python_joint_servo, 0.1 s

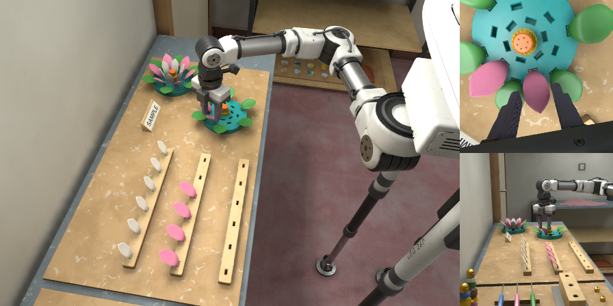R joints 76 93 -86 104 94 -95 -32, 689 -203 877, -2 -1 -100, -87 50 1, 40. Torso joints 572. Base. Camera 534 580 1652, 7 -63 -77, -99 -16 4
arm.servo_j([1.330, 1.627, -1.493, 1.821, 1.645, -1.652, -0.555])
arm.gripper.move(0.040)
torso.move(0.572)
base.move(0.000, 0.000, 0.000)

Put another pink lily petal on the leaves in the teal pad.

arm.servo_j([1.317, 1.664, -1.458, 1.822, 1.690, -1.676, -0.504])
torso.move(0.571)
